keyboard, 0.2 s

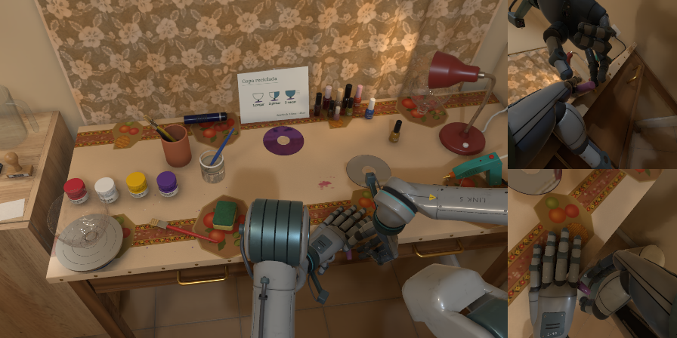R 220 874 496, -64 77 -7, 76 64 13, 36, tips 15 21 122, 24 73 123, 6 73 123, -8 32 79, -18 32 70. L 209 946 548, 43 81 39, -61 58 -54, 93, tips 15 37 105, 27 -142 89, 4 -150 97, -17 -141 93, -38 -121 81. Camera 1654, -1 76 65, 100 2 0

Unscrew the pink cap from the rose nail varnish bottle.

R> a1 f2 e1 j4 x9 thumb 0 6 0 index 1 -3 0 middle 0 -4 0
